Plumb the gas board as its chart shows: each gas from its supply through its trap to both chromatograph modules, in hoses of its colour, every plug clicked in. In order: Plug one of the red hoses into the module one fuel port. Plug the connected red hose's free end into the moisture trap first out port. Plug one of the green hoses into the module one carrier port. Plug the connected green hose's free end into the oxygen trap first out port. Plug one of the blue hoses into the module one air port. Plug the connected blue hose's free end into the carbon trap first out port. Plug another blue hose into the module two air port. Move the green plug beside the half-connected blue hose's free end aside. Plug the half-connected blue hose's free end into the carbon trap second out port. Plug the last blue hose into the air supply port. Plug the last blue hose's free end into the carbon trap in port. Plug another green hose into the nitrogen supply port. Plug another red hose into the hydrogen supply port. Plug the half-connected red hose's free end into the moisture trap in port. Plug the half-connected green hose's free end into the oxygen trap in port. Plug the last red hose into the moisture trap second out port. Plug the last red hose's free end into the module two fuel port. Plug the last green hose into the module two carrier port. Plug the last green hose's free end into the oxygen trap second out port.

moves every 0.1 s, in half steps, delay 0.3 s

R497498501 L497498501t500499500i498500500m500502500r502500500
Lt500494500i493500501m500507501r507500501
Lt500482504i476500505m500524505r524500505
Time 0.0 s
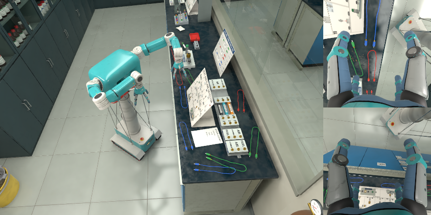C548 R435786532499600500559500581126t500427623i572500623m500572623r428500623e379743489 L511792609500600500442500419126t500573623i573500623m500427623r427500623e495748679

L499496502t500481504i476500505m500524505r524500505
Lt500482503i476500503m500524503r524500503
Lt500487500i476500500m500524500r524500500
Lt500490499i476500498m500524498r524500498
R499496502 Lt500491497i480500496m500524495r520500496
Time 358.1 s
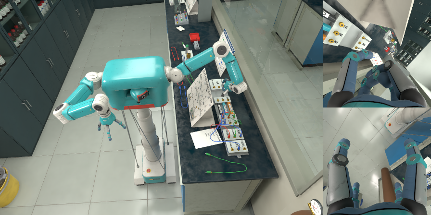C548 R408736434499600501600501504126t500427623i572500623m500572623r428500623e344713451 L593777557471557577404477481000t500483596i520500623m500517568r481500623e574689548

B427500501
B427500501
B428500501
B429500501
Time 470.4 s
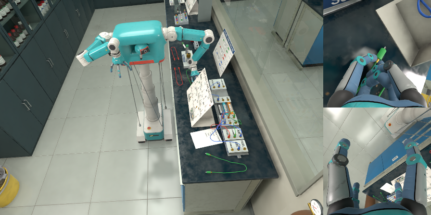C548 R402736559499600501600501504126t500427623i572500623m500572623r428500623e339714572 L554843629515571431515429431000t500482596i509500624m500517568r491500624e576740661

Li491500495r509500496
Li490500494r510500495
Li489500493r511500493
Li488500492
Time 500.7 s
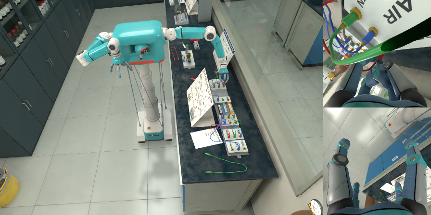C548 R402736559499600501600501504126t500427623i572500623m500572623r428500623e339714572 L613825610503566425497575566000t500482596i509500623m500517568r492500623e577726650

L499518502i495500500
L499520502i493500499r504500500
L497522503r506500499
L497522503i493500497r509500497
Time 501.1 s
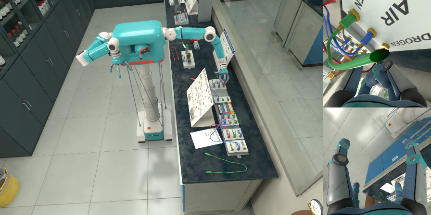C548 R401736559499600501600501504126t500427623i572500623m500572623r428500623e339714572 L613826610503566425497575566000t500483596i508500624m500516568r492500624e577728650

hold
hold
L496524500
L494524500
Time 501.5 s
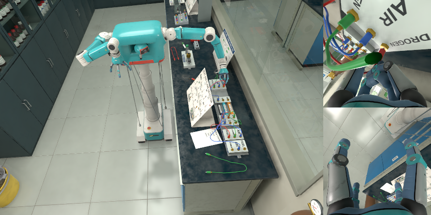C548 R401736560500600501600500504126t500427623i572500623m500572623r428500623e339714572 L613826610503565424498576565000t500482596i507500624m500517568r491500625e577728650

hold
L494522498
hold
hold
hold
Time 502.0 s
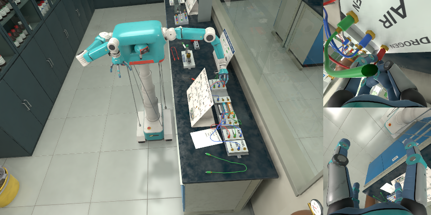C548 R401736559499600501600500504126t500427623i572500623m500572623r428500623e339714572 L613827610503565424498576565000t500483596i508500624m500517568r492500625e577729650

L496510500
L497502501
L497498501i499500498r502500498
L497494501i498500497r502500497
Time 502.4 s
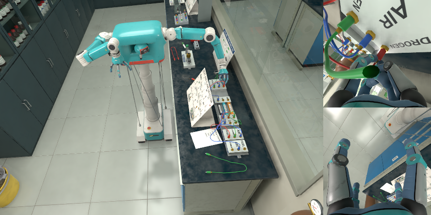C548 R401736559499600501600501504126t500427623i572500623m500572623r428500623e339714572 L612827610503566425498575566000t500482596i507500624m500517568r492500625e577728650

Li499500497r501500497
Li498500496r504500496
Lr506500495
Li499500500r508500496
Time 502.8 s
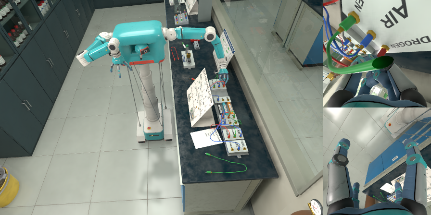C548 R402736559499600501600501504126t500427623i572500623m500572623r428500623e339714572 L612827610503567425497575566000t500482596i507500622m500517568r491500623e577727650

Li508500501r497500498
Li510500499r490500499
L498498499i510500499
Li512500501r488500501
Li507500502r492500502
Li504500502r496500502
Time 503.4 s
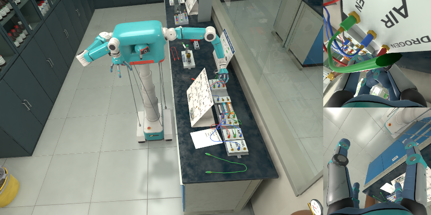C548 R402736559499600501600501504126t500427623i572500623m500572623r428500623e339714572 L612827610503566425497575566000t500482596i512500620m500517568r488500620e577727650

Li501500502r499500502
Lr501500501
Li499500501
hold
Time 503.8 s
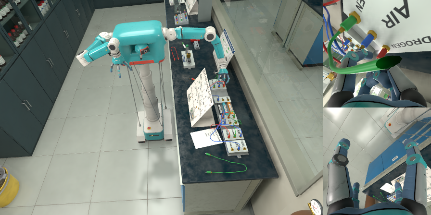C548 R402736559499600501600501504126t500427623i572500623m500572623r428500623e339714572 L612827610503566425497575566000t500483596i521500623m500517568r479500623e577727650

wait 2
L499480517
L498462536
L498448551503500499500
L494442556506504496500
L482446558514522488500
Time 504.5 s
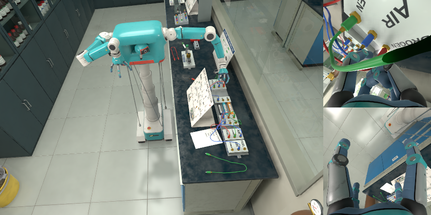C548 R402736559499600501600501504126t500427623i572500623m500572623r428500623e339714572 L612824612503567425497575567000t500482596i520500623m500517568r480500623e577723652

L470454555521538481500
L462462549526546479500
L457470545531546478500
L455476544537536479500
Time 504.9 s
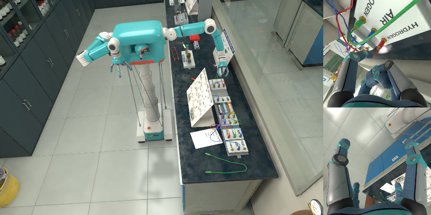C548 R402736559499600501600501504126t500427623i572500623m500572623r428500623e339714572 L608812626499574433514567573000t500482596i520500623m500517568r480500623e576708660

L455482546540522478500
L459490546540500478500
L464498545539480480500
L468504545538464481500
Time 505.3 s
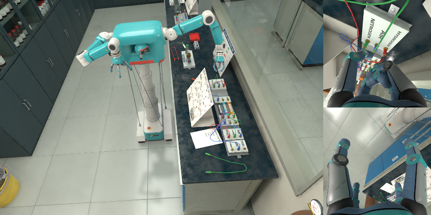C548 R402736559499600501600501504126t500427623i572500623m500572623r428500623e339714572 L599807636497590456544541580000t500483596i520500623m500517568r480500623e570694667

L474508541536456481500
L479512539536448481500e504504495
L479516539536442482500
L481518535534442486500
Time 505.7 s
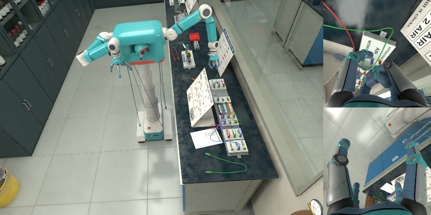C548 R402736559499600501600501504126t500427623i572500623m500572623r428500623e339714572 L593808645516597481530514594000t500482596i520500623m500517568r480500623e567687670

L481518529534444491500
L480518526536442498500
L479518519535442504500
L476520510529446514500
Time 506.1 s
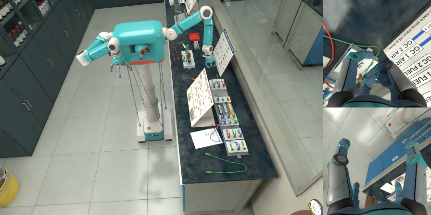C548 R402736559499600501600501504126t500427623i572500623m500572623r428500623e339714572 L588812654528594520483484597000t500483596i520500623m500517568r480500623e570693665

L474520500519448521500
L472518488508452527500
L471518481498456532500
L469516476491458533500
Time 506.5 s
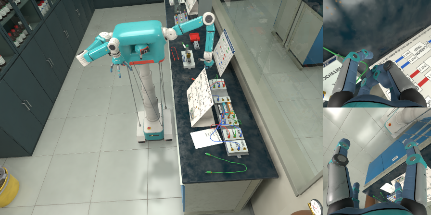C548 R402736559499600501600501504126t500427623i572500623m500572623r428500623e339714572 L583816657510588546451464580000t500482596i520500623m500517568r480500623e574703659

L464516472487460531500
L455516468488460529500
L445514466492462529500
L430514466505468528500
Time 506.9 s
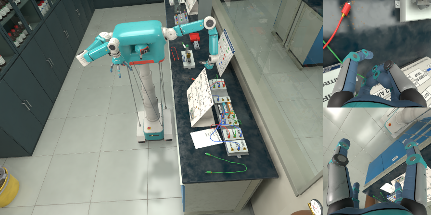C548 R402736559499600501600501504126t500427623i572500623m500572623r428500623e339713572 L576820653474587541438452562000t500482596i520500623m500517568r480500623e576708656

L421518471517476527500
L437534480519484521500
L460548487514492513500e501566461
L478550495508496506500
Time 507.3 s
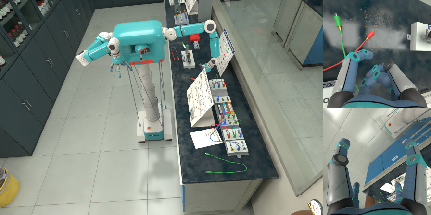C548 R402736559499600501600501504126t500427623i572500623m500572623r428500623e339713572 L562824645447579530435439545000t500483596i520500623m500517568r480500623e577717652

L492540499
L497522503502500501500
hold
hold
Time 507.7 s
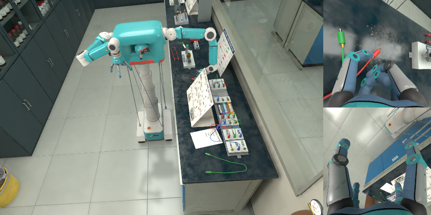C548 R402736559499600501600501504126t500427623i572500623m500572623r428500623e339714572 L553834643438571534438429535000t500482596i520500623m500517568r480500623e577729646

hold
L497502507498502499500
L493506512
L491510511500504500500
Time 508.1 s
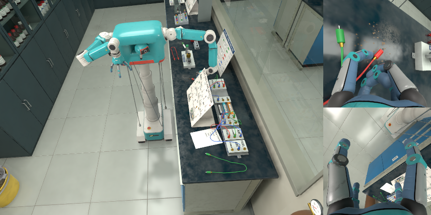C548 R402736559499600501600501504126t500427623i572500623m500572623r428500623e339714572 L553836643438570534439429534000t500483596i520500623m500517568r480500623e576730646

L494516510
L495520507501502498500
L498520504
L499518502
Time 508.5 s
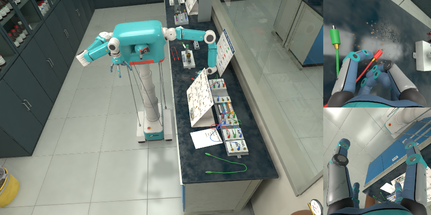C548 R402736559499600501600501504126t500427623i572500623m500572623r428500623e339714572 L552839645439570536439429536000t500482596i520500623m500517568r480500623e576732646

L499514502
hold
hold
L500502500
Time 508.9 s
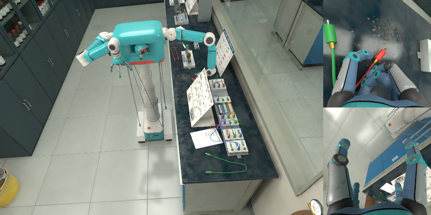C548 R402736559499600501600501504126t500427623i572500623m500572623r428500623e339714572 L551843645439571536439429536000t500482596i520500623m500517568r480500623e576736645

Lr500500501
Li500500501
L500498500i501500501
L500496500
hold
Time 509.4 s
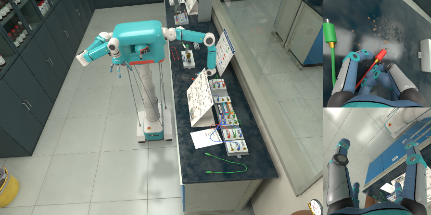C548 R402736559499600501600501504126t500427623i572500623m500572623r428500623e339714572 L551843645439571536439429536000t500482596i520500623m500517568r480500623e576736645

Li500500499r500500499
hold
hold
Li490500500r510500500
hold
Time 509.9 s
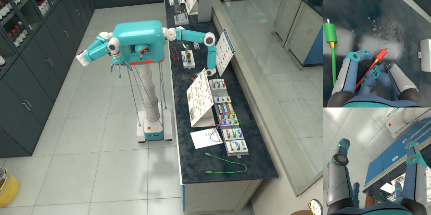C548 R402736559499600501600501504126t500427623i572500623m500572623r428500623e339714572 L551843645439571536439430536000t500483596i520500623m500517568r480500623e576735645

Li490500500r510500500
Li492500500r507500500
L499498502i495500500
Li495500499r505500499
Li493500498r506500498
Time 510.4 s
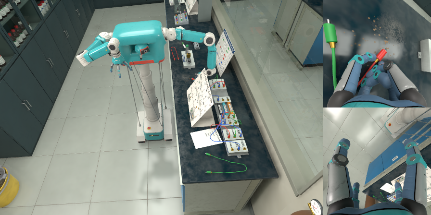C548 R402736559499600501600501504126t500427623i572500623m500572623r428500623e339714572 L551843645439571536439430536000t500482596i510500624m500517568r490500624e576735645

Li491500497r508500497
Li490500495r509500496
Li489500494r510500495
Li489500493r511500493
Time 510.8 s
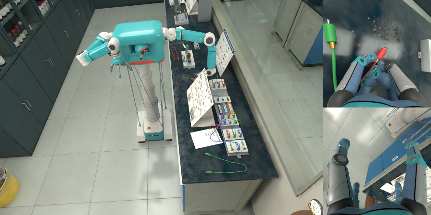C548 R402736559499600501600501504126t500427623i572500623m500572623r428500623e339714572 L551843645439571536439430536000t500482596i508500625m500517568r492500624e576735645

hold
L499496502
L499490502
L500482500
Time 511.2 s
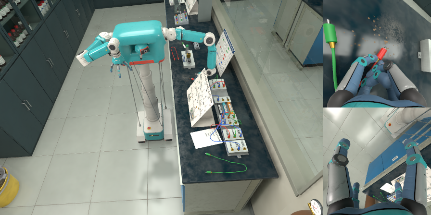C548 R402736559499600501600501504126t500427623i572500623m500572623r428500623e339714572 L551843645439571536439430536000t500483596i507500624m500517568r492500624e576735645

L500470500
L499464502
L499476502
hold
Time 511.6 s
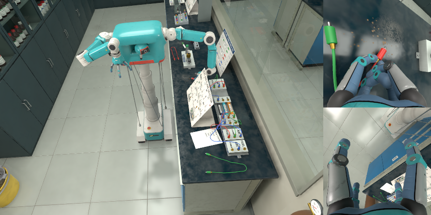C548 R402736559499600501600501504126t500427623i572500623m500572623r428500623e339714572 L551839645439571536439430536000t500482596i507500624m500517568r492500624e576732646

hold
hold
L502478501
L504460506500502500500
L522466525502504494500
